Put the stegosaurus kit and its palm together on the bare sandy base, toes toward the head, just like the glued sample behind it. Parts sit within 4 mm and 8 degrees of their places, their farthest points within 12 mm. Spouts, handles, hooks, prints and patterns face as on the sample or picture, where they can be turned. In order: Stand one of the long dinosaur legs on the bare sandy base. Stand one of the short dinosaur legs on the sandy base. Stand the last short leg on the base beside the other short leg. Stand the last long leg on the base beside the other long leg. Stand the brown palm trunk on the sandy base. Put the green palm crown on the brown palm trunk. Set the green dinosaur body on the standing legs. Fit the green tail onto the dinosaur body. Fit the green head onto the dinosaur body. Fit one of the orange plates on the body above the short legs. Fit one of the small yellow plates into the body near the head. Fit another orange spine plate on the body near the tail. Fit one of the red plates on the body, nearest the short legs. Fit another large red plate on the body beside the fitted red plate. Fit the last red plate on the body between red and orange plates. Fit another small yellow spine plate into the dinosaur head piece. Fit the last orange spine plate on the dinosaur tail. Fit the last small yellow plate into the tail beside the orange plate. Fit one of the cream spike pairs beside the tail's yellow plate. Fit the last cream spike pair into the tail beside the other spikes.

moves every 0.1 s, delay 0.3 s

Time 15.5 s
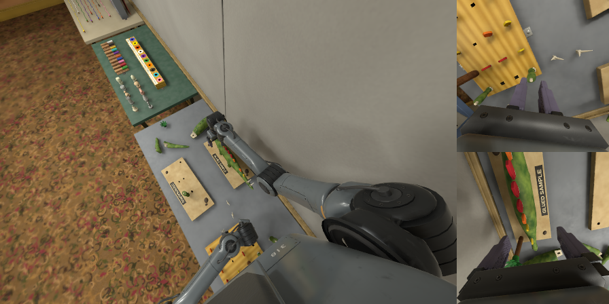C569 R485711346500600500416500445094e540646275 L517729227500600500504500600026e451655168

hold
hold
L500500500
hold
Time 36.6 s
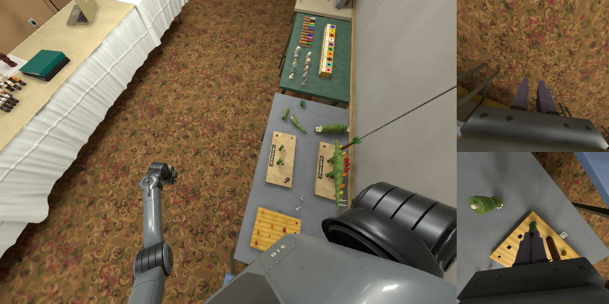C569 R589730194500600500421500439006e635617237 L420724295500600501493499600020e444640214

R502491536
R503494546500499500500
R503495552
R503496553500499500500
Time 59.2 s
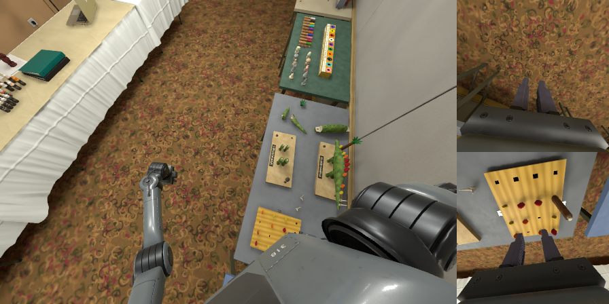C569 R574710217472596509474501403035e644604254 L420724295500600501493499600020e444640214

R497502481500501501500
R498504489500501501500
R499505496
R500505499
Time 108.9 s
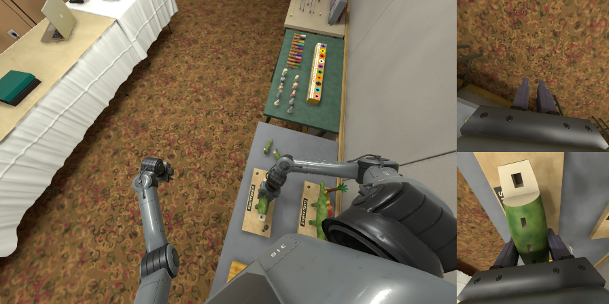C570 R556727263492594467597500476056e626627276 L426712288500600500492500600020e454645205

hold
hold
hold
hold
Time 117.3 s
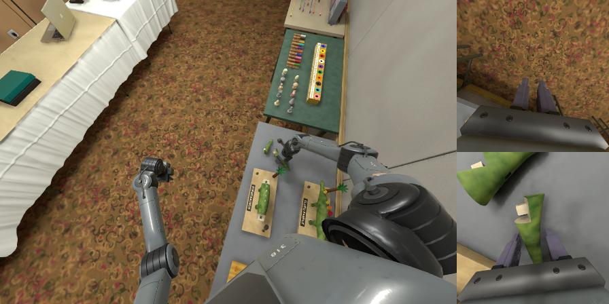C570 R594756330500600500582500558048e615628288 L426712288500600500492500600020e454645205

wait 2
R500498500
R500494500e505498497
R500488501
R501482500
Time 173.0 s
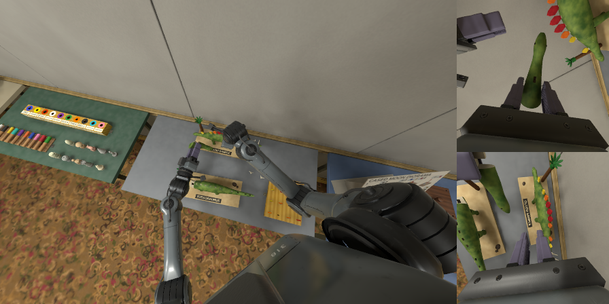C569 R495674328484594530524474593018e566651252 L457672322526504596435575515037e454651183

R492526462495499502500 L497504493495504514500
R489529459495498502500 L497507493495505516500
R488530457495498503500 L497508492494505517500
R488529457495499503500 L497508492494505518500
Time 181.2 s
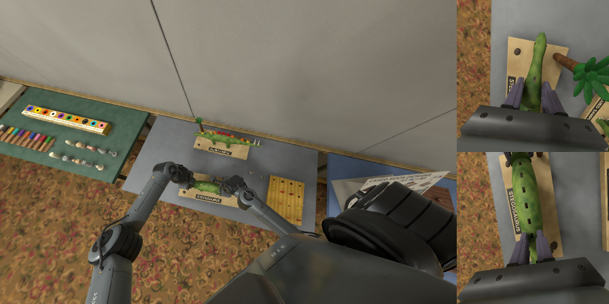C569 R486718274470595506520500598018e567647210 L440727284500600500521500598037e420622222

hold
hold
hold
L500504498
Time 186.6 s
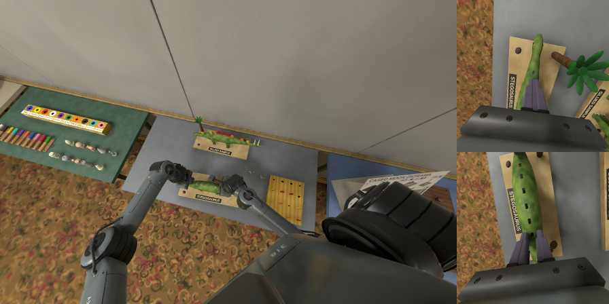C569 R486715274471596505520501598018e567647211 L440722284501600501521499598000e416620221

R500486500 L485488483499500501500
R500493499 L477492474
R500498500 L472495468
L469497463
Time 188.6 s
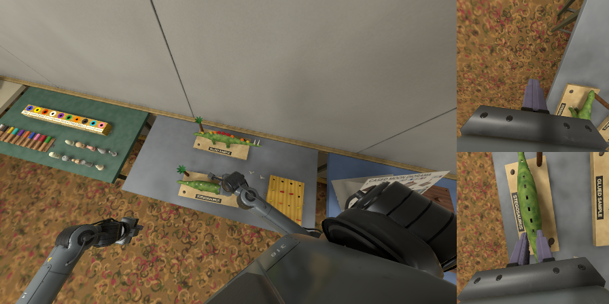C569 R486705274471596505520501598018e571647213 L390703227500600500521500598000e383599163

hold
hold
B499495497
B497487491
B495478484
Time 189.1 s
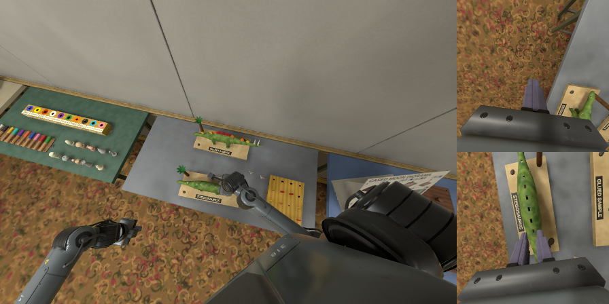C569 R486705274471596505520500598018e571647213 L389703226500600500521500598000e382598162

R502500501 B493469478
B491461472
B489454467
B487448463
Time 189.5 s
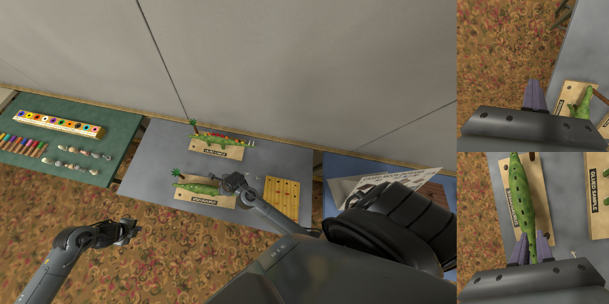C569 R490702280471596505519500598018e574644220 L393699232500600500520500598000e386595166

B486443459
B485440456
B484437454
B484435453
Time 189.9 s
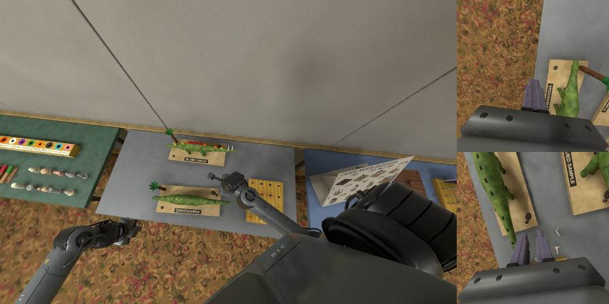C569 R497705282471596506520500598018e578648220 L400703234500600500521500598000e390599167

B483434452
B483435453
B484438455
B486441457
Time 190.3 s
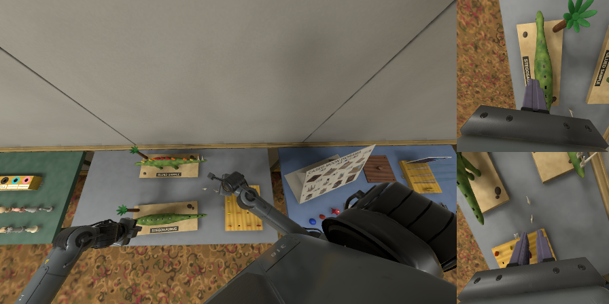C569 R498705281471596505520500598018e579647220 L402703233500600500521500598000e392598165

B487445460
B488451464
L500500499 B490458469
B492465475
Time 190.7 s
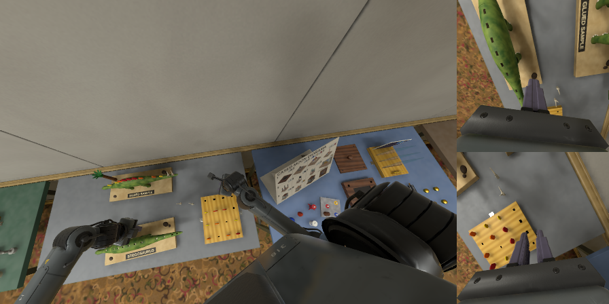C569 R503705278471596505519500598018e585647217 L407703229500600500520500598000e398598162

B494473481
B496481487
B498490493
hold
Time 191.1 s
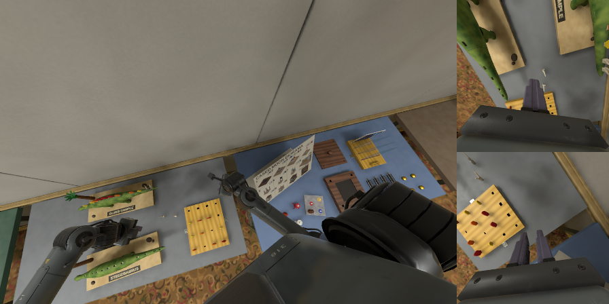C569 R491706281471596505520500598018e574648219 L394704233500600500521500598000e386599167

hold
hold
hold
hold
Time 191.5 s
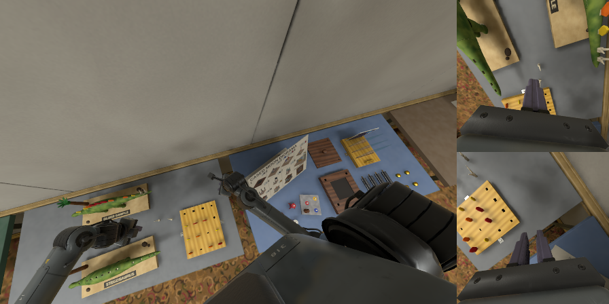C568 R486704278471595505518501598018e572646218 L390702228500600500519500598000e385597164

hold
L506503496500499500523
L514507491500497500500
L525514484500494500500
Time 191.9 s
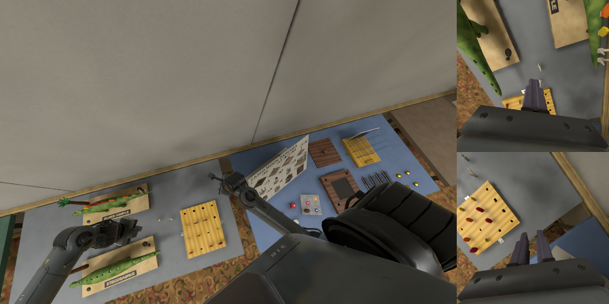C568 R486704278471596505518500598018e572646218 L390702228500600500519500598000e385597164

L533519479500491500500
L539522475500490500500
L541522474500489500500
L542523473500489500500
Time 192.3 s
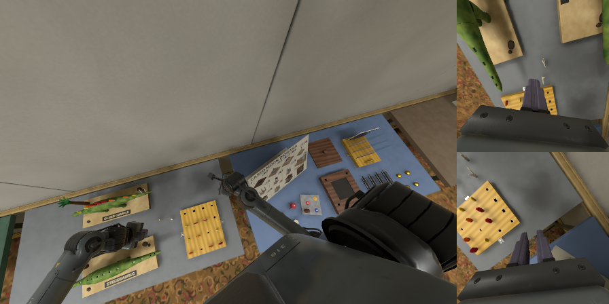C568 R486704278471596505518500598018e572646218 L399706223500600500512500599006e386598161

L542523473500490500500
L542522474501490500500
L541522474501489500500
L540522474500490499500
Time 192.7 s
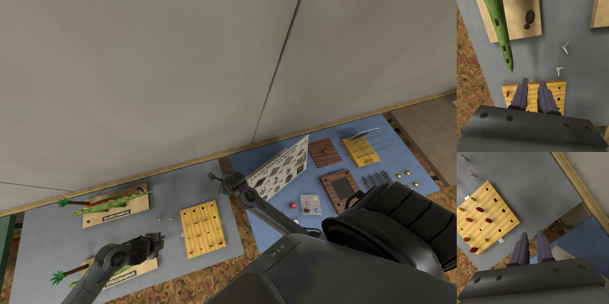C568 R486704278471596505518500598018e572646218 L417716212500600499496500600023e389603156

L539522476500491499500e511515495
L532520480500492500500
L525517484500493500500
L516514489500496500500
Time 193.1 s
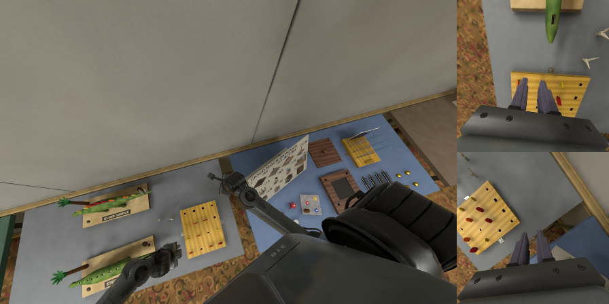C568 R486704278471596505518500598018e572646218 L435726200500600500480500598023e394610151

L510512494500498500500
L504510498
L501508499
L500505500
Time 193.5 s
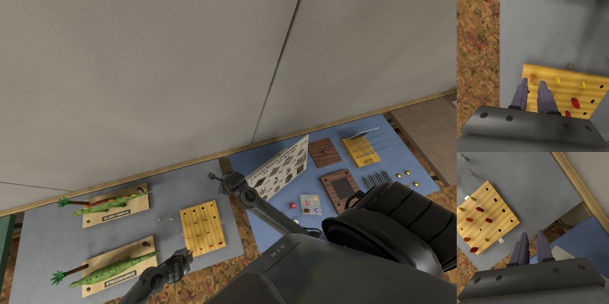C568 R486704278471596505518500598018e572646218 L445733194500600500472500596023e399616150

L500502501
hold
L499501500
hold
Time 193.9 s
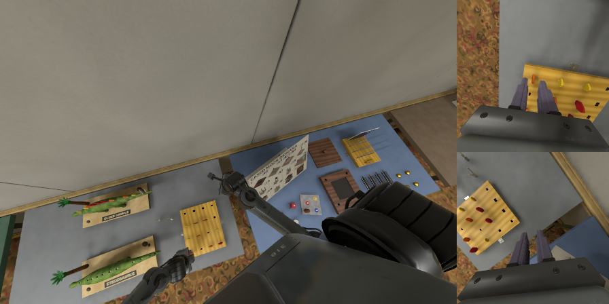C568 R486704278471596505518500598018e572646218 L446736194500600500471500596023e400618151

L500500500
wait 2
L500502500
L500505500
L501510500
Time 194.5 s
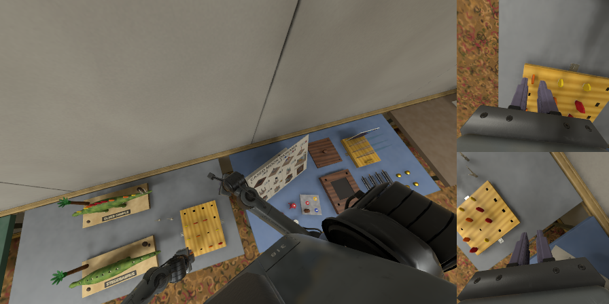C568 R486704278471596505518500598018e572646218 L446737194500600500471500596023e400618151

L501514500
L501514500
L501511500501500500500
L500508500
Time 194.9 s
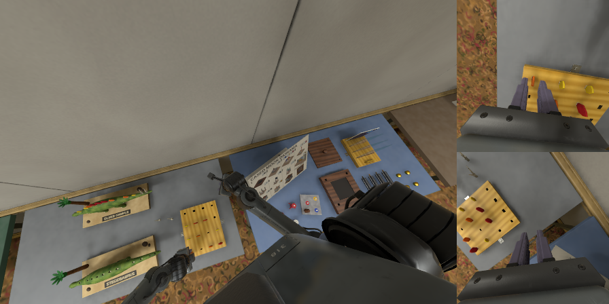C568 R486704278471596505518500598018e572646218 L446740194500600500471500596023e401619152

L500505500
hold
hold
L500500500500499500477
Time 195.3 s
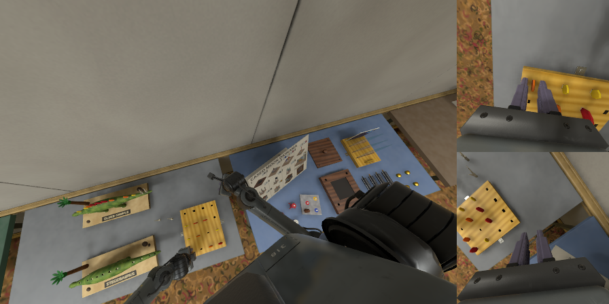C568 R486704278471596505518500598018e572646218 L446745194500600500471500596023e403622153

hold
hold
hold
hold
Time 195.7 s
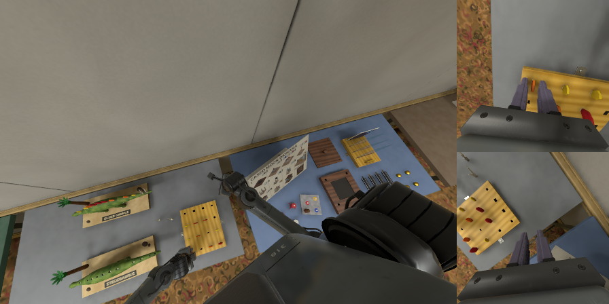C568 R486704278471596505518500598018e572646218 L446745194500600501471499596023e403622153

hold
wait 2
L500497500
L500494500
L500490500
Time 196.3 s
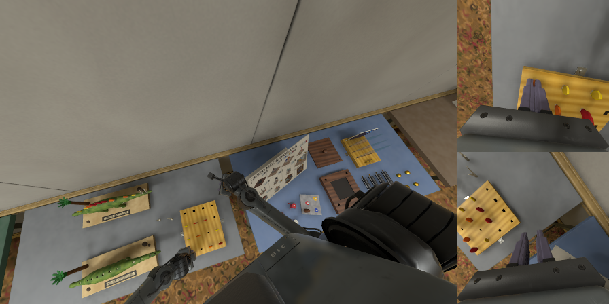C568 R486704278471596505518500598018e572646218 L446745194500600501471499596003e403622153

L500486500
L500484499
L498483499
L494483499
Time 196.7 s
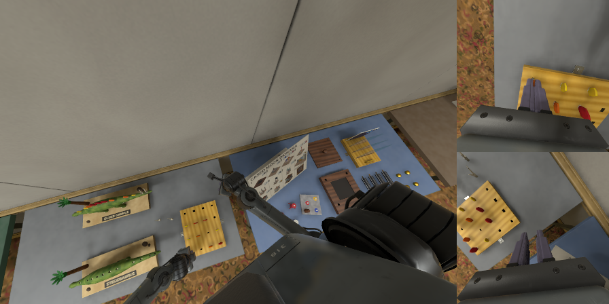C568 R486704278471596505518500598018e572646218 L446741194500600501471499596003e402621152

L488483498
L479483497
L470482495
L461482493500499500500
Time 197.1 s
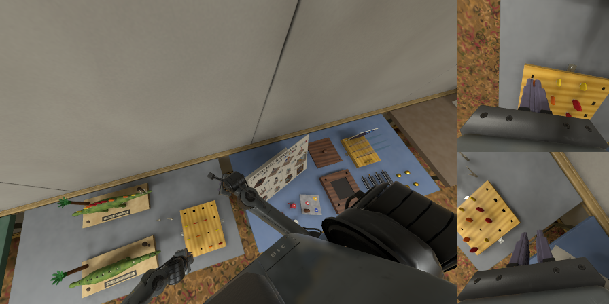C568 R486704278471596505518500598018e572646218 L444734194500600501471499596003e400616150

L454483492
L451482492
L450482491500499500500
L450482491
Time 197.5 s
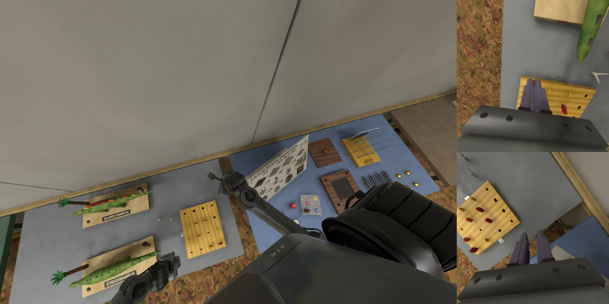C568 R486704278471596505518500598018e572646218 L430726191500600501470499595003e395606145

L450482491500499500500
L450482491
L450483491500499500500
L451483491
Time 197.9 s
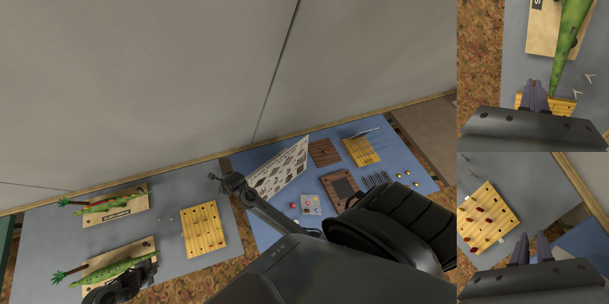C568 R486704278471596505518500598018e572646218 L408718187500600501469499595003e391592139

L451482491500499500500
L450482492
L450482492500499500500
L450482491
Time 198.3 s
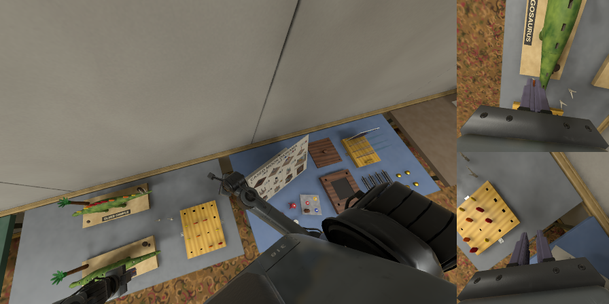C568 R486704278471596505518500598018e572646218 L386710182500600501468499595003e389582135

L450483491500499501500
L452484491
L455486493500499500500
L462493494
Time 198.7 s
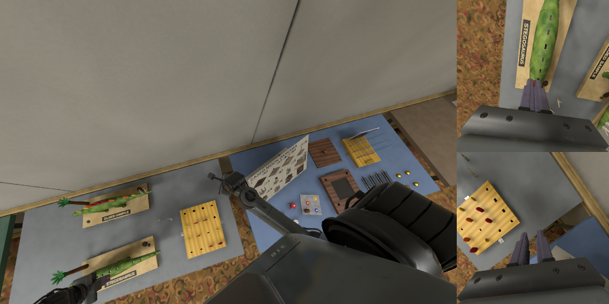C568 R486704278471596505518500598018e572646218 L363702178500600501466499594003e389577134

L471501495
L481510496
L489516498e497513512
L495519500e497511512
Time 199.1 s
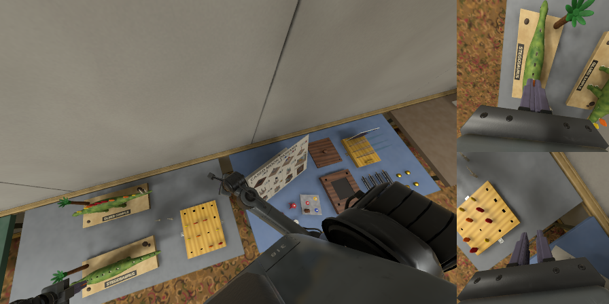C568 R486704278471596505518500598018e572646218 L345697175500600501465499594003e388579137

L499518500
L500514500
L501509499
hold
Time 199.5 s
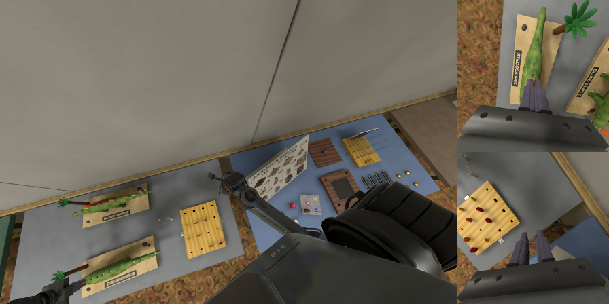C568 R486704278471596505518500598018e572646218 L340704174500600501465499594003e387584142

L499501500
hold
L500500501500499500500
hold
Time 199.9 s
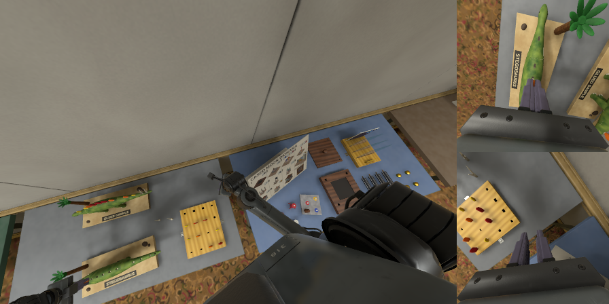C568 R486704278471596505518500598018e572646218 L341707174500600501465499594003e387587144

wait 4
L501501499
L501503499
L501504499
L500504500
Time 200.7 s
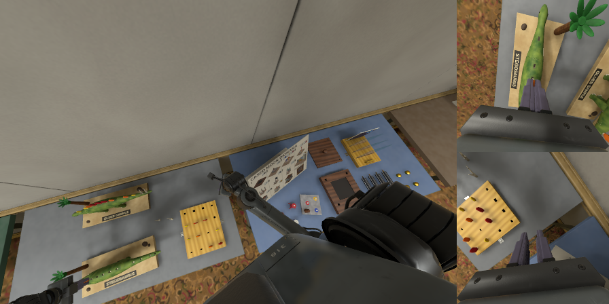C568 R486704278471596505518500598018e572646218 L341707174500600501464499593003e387587144

L500504500
L501505499499500499500
L502505499
L502504500
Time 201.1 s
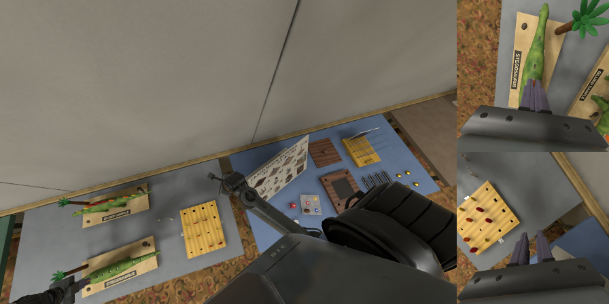C568 R486704278471596505518500598018e572646218 L341709174500600501464499593003e387588144

L502503499
hold
hold
L501503500
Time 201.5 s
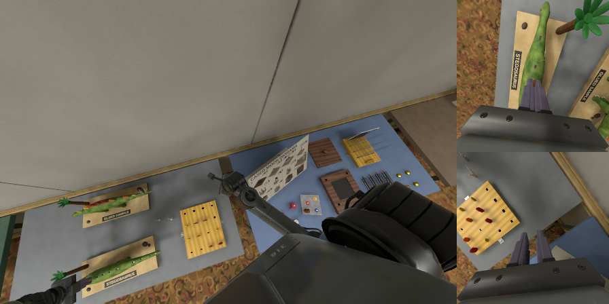C568 R486704278471596505518500598018e572646218 L341710174500600500464500593003e387589145

L501504500
L502504500
L502504499
L503505499
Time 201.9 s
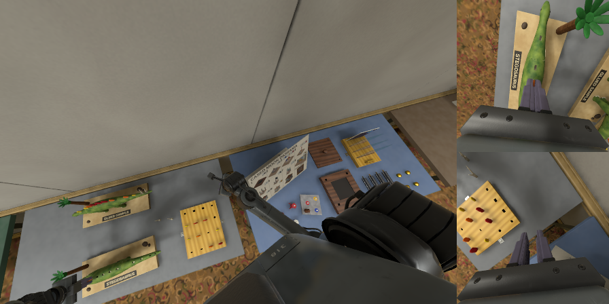C568 R486704278471596505518500598018e572646218 L341711174500600500464500593003e387590146

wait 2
L502504500
L501502500500500500514
L501501500
L500500500
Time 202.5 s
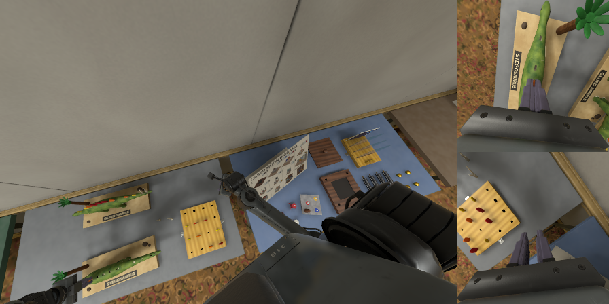C568 R486704278471595505518500598018e572646218 L341711174500600500464500593003e387590146

hold
hold
L499496500
L500491500
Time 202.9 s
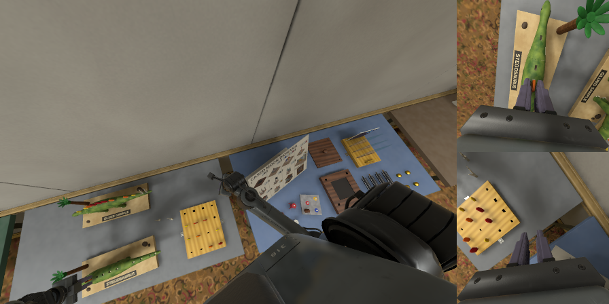C568 R486704278471596505518500598018e572646218 L341711174500600500464500593017e387590146

L501485500
L503481501500500500506
L510483504
L520489507500501500500
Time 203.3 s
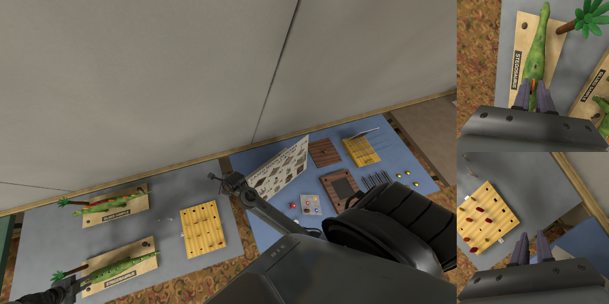C568 R486704278471596505518500598018e572646218 L341709174500600500464500593017e387588145

L532498511
L541504515
L547508517500501500500
L549510517
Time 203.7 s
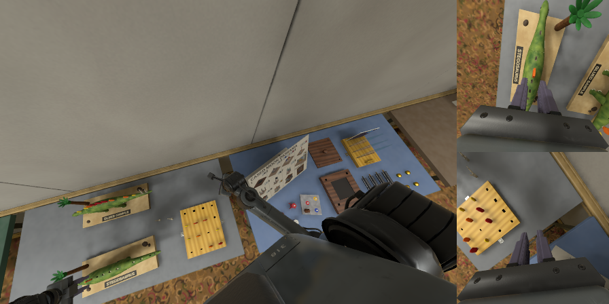C568 R486704278471596505518500598018e572646218 L346703176500600500465500594023e387582140

L549510518
L550510518500501499500
L550510518
L550510517500501500500
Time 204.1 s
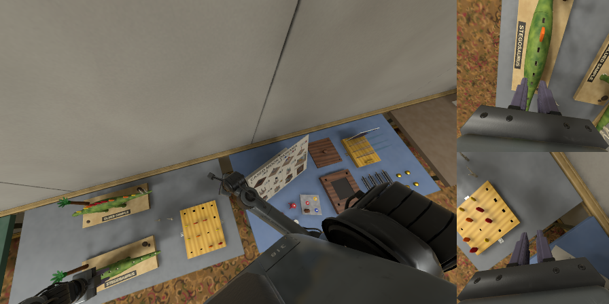C568 R486704278471596505518500598018e572646218 L365705183500600500466500594023e388581137

L549510517500501500500
L549510518500501500500
L550510518500501500500e501520514
L550510518500501500500
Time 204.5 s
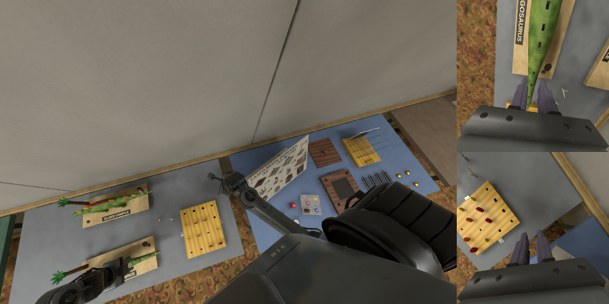C568 R486704278471596505518500598018e572646219 L387710191500600500467500594023e389586139

L549510518500501500500
L549510517
L548510517500501500500
L545512516
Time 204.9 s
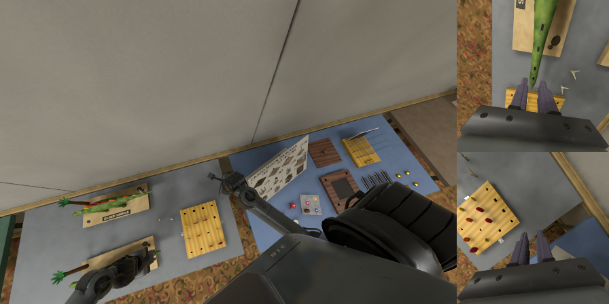C568 R486704278471596505518500598018e572646218 L409715199500600500469500595023e389595145

L537516513
L528521510500501500500
L519526506
L511529504e509516512
